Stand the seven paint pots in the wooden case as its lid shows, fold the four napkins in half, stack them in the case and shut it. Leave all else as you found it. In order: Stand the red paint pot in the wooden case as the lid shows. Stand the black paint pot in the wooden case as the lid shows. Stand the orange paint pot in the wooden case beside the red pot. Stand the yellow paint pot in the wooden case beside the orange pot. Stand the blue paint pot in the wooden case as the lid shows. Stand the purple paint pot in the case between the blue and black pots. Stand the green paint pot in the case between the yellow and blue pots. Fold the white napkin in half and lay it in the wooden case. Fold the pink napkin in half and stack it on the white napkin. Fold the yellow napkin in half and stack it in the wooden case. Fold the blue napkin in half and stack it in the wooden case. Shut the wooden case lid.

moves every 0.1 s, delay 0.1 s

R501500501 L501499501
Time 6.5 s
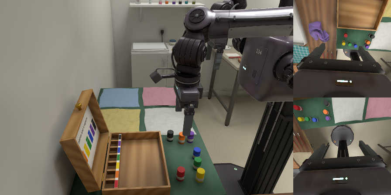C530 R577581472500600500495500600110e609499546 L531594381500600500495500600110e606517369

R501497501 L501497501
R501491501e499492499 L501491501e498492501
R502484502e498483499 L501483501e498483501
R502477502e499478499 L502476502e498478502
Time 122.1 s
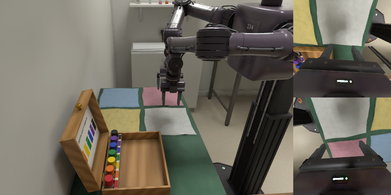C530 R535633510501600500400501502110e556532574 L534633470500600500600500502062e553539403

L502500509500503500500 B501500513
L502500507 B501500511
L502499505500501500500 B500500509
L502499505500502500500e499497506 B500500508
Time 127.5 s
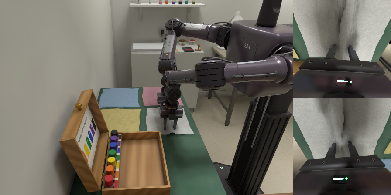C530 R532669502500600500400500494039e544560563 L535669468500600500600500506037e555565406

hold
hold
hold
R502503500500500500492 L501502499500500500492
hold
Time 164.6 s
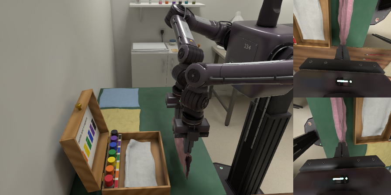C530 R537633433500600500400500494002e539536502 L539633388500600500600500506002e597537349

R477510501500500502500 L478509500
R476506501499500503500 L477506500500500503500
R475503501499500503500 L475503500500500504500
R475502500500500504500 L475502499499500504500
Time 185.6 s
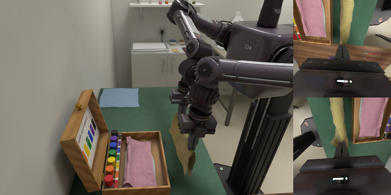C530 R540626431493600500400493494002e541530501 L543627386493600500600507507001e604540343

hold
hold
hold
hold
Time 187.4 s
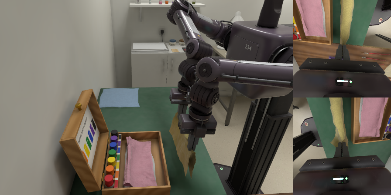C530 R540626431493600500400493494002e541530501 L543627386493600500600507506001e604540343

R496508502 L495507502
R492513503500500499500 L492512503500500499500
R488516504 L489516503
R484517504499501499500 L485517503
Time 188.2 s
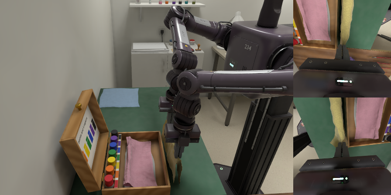C530 R528637432494600500400494494002e538537501 L531637387495600499600505505001e593543348

R476504500 L475503499500500502500e483499512
R476504501500500502500 L475504499
R475504501500500502500 L475504500499500503500
R476506501500500503500e502504491 L477505500499500504500
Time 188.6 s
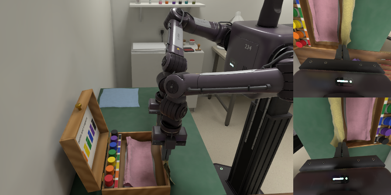C530 R517639431492600499400492494002e538539499 L519639386492600500600508506001e586543352

R478507500500500504500 L478506500500500504500
R478507500500500505500 L478507499500500504500
R478508501499500505500 L478508500499500505500
R479509501499500504500 L479508500499500505500
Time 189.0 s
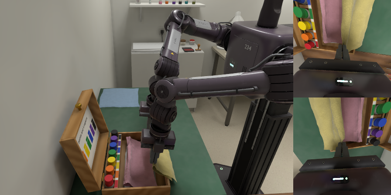C530 R506643431486599499401486494002e538541496 L509643386486599499599514505001e581545356

R480509501500500504500 L481509500500500504500
R483510501500500504500 L483510500500500504500
R485511501500500505500 L485511500499500504500
R486512501500500505500e498519495 L486511500499500505500
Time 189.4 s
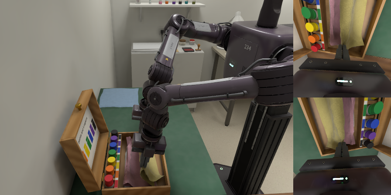C530 R497647430481598499402481494002e538545493 L500647385481598499598519505001e577549359

R486513501500500504500e499518495 L486512500500500505500
R487512502500501503500e501514493 L487512500500500504500
R488511501500500503500e501514493 L488512500e490507511
R490511501e500518495 L490511500
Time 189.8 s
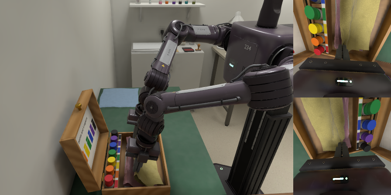C530 R491653430476597499403475495002e538551492 L494653385475597499597525505001e575553361

R491511501e500520495 L491510500499499501500
R491511502 L491510501
R492510501 L492510500
R493509501e503518492 L494509500
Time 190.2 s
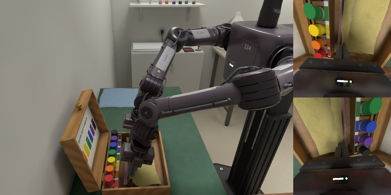C530 R486658430475597498403475494002e538558490 L489658385474597498596526506001e571556365

R495507501e503517494 L495507500
R498504502 L497503501
hold
hold
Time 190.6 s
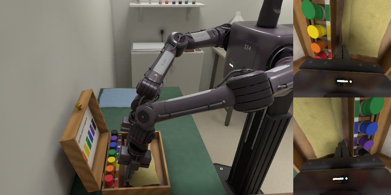C530 R484661429475597498403475494002e539563488 L486661385474597498596526506001e569558367

L502499501
hold
hold
R502495502 L502494501
R503490502 L503489501
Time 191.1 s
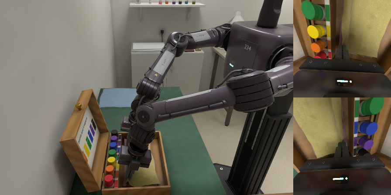C530 R484661429475597498403474494002e539563488 L487661385474597498596526506001e569558367

R504484502 L504484501
R506481502 L505482501
R506480502 L506480501
R506481502 L506480501
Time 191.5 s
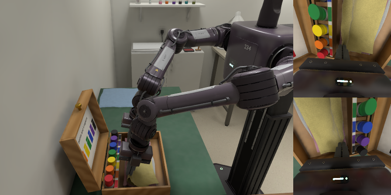C530 R485655429474597498404474494002e538558491 L488655385474597498596526506001e571555365

R506480502 L506480500
R507479503500500501500 L506479501500500501500
R507478502 L508477501
R509478502500501501500 L509477501500500501500
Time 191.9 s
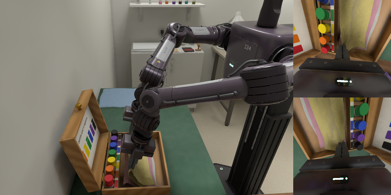C530 R488647430474596498404474494002e537553494 L490647385473596498596527506001e574550362

R509477502500501502500 L509477501500500501500e507486496
R508477503500500502500 L508477501500500502500e507487496
R504478502500500502500 L504478501499500502500
R499478502500500503500 L499478501499500503500
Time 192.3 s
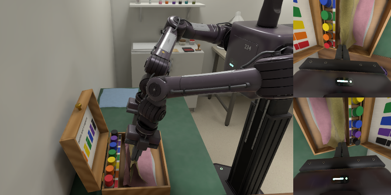C530 R491637430471596498404471495002e537546497 L493637385471596498596529506001e579544359

R493478501500500504500 L493478500500500504500
R489480501500500505500e504490496 L490480500500500504500
R486482501500500505500 L486482501499500505500
R484484501500500504500 L484484501499500505500
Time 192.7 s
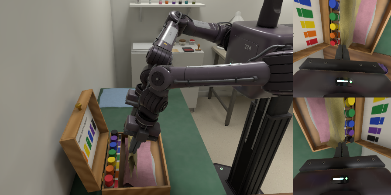C530 R488628430466594498406466495002e538541498 L491628385466594498594534506001e581541358

R481489501500500504500 L481488500500500504500
R479494501500500504500 L478493500500500503500
R478496501500500503500 L478496500499500503500
R479497501500500503500 L479497500499500503500
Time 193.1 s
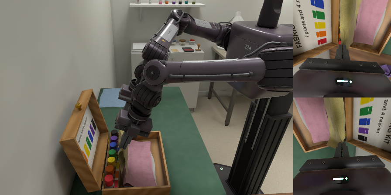C530 R480623429461592498408461495002e539540496 L482623384461592498592539505001e578541361

R484497501 L484497500
R490498501500500502500 L490497500500500502500
R495498502 L496498501
hold
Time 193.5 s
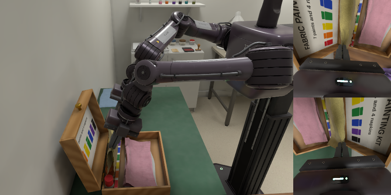C530 R472622429458591497409458495002e539542492 L474622384458591498591542505001e574542365

L501499501
hold
hold
hold
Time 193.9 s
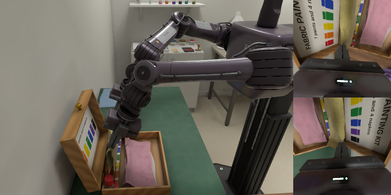C530 R471622429458591497410458494002e539542492 L474622384458591498590542505001e574542365

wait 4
R501504502 L501503501
R501508502 L500507501
R500511502 L500511501
R500512502 L500512500
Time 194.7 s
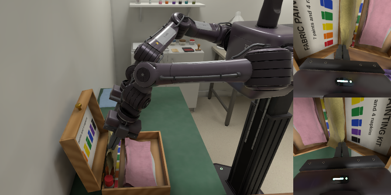C530 R471624429458591497410458495002e539543492 L474624384458591498591542505001e573543365

R502513502 L502513500e494505505
R504513502500500499500 L504512501
R508511502500500498500 L508510501500500498500
R513510502500500497500 L512510501500500496500
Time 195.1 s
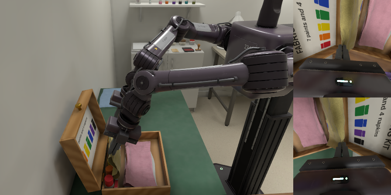C530 R471630429458591497409458495002e539547492 L474630384458591498591542505001e573545365

R515509503500501496500 L515509501500500496500
R515509503500501495500 L516509502500500496500
R516509502500500495500 L516509501500500495500
R516509502500500496500e500504498 L516509501499500495500
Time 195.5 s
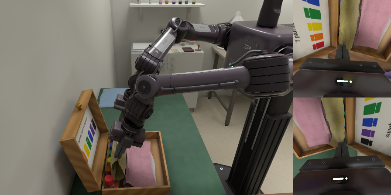C530 R477635429464593498407464495002e538548493 L479634384463593498593537505001e573546364

R515509503500500496500e500503499 L515509502500500496500
R515509503500500496500e500504498 L516509502500500496500
R516509502500500496500 L516509501500500495500
R516509502501500496500 L515508501500500495500
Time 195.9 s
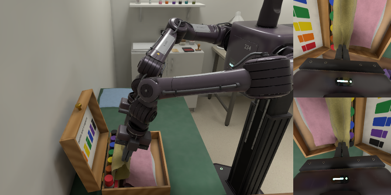C530 R483639429470595498405470495002e537549494 L486639385470595499595530505001e574547363

R513507502501500496500 L513507501500500496500
R510505502500500497500 L510505501
R506502502 L506502501
hold
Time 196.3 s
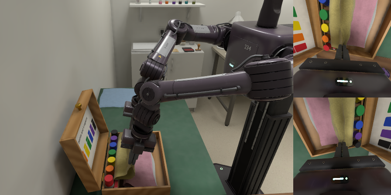C530 R488643429475597498403475495002e537550494 L491642385475597499597525505001e574548362

hold
hold
R501499502
R502500502 L501499501500500499500
R505502502500500498500 L505502501500500498500
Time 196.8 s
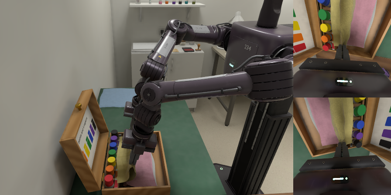C530 R489643429476597498403476495002e537550494 L491643385475597499597525505001e575548362

R509505503500500497500 L509505501499500497500
R512508502500500496500 L513509501499500496500
R514511503501500495500 L515510502500500495500
R516512503501500494500 L516511502500499494500
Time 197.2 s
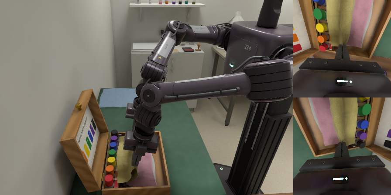C530 R492645430480598498402479495002e537552494 L494645385479598499598521505001e574549362

R516511502500500494500 L515511501500499494500
R514511502500500495500 L514511501500500495500
R513511502500500495500 L513510501500500495500
R513510502500500495500 L513510501500500495500
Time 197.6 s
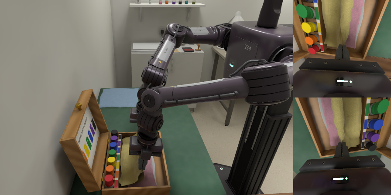C530 R498651430488599499401488494002e536555494 L500650385488599499599512506001e574551362

R513510502500500495500 L512511502500500495500e493503508
R513511502501500495500 L512511502500500494500
R512511503501500495500 L512510501500500495500
R511511502500500496500 L512510501500500496500
